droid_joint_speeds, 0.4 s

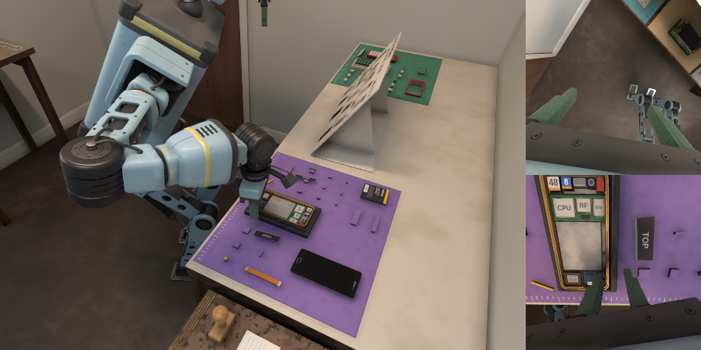R joints 87 101 -63 134 -91 80 -132, 319 -435 33, 1 0 -100, -24 -97 0, 32. L joints 48 103 7 123 113 -102 35, 345 429 208, 0 0 -100, 0 -100 0, 110. Torso joints 331. Base. Camera 332 -1022 689, 0 74 -68, 100 0 0

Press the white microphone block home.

[-0.03, 0.05, 0.01, 0.04, 0.01, -0.03, 0.69, 0.71, 0.00, 0.00, 0.00, 0.00, 0.00, 0.00, 0.00, 0.00, 0.000, 0.000, 0.000, 0.000]
